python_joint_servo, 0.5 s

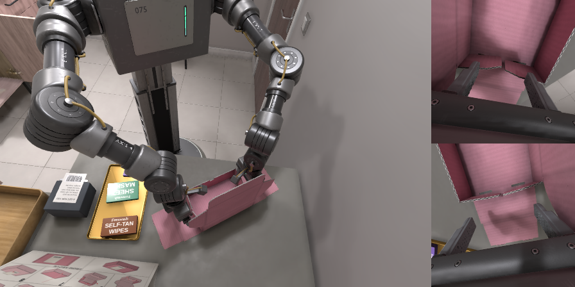R joints 91 15 -128 78 -43 11 68, 581 -144 99, 1 18 -98, 100 -2 1, 98. L joints 82 6 -116 63 -63 6 59, 587 114 78, 0 0 -100, -100 2 0, 76. Torso joints 865. Base. Camera 832 -240 874, -47 35 -81, 49 87 9
right.servo_j([1.580, 0.264, -2.233, 1.362, -0.755, 0.198, 1.192])
right.gripper.move(0.098)
left.servo_j([1.439, 0.099, -2.027, 1.091, -1.092, 0.097, 1.024])
left.gripper.move(0.076)
torso.move(0.865)
base.move(0.000, 0.000, 0.000)

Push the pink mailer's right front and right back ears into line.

right.servo_j([1.475, 0.229, -2.187, 1.241, -0.779, 0.184, 1.113])
left.servo_j([1.426, 0.100, -2.032, 1.090, -1.081, 0.087, 1.021])
